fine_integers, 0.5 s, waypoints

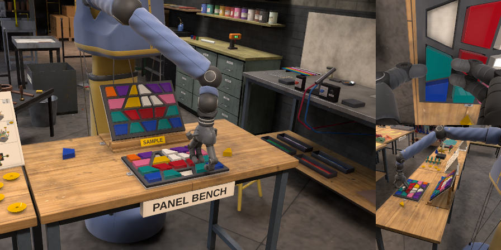R 969 -290 29, -1 0 -100, -97 24 1, 39, tips 0 -31 159, 15 31 160, -15 30 160. Base. Camera 1917 -1291 693, -68 65 -34, 68 74 6
96944,-28968,2925,19349,-24652,-131,3887,0,-3086,15899,1517,3053,15982,-1517,3047,16007,0,0,0

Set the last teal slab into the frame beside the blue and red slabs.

96934,-29108,2682,19343,-24659,-107,2408,0,-2838,15751,1517,2802,15931,-1517,2797,15953,2,1,-3
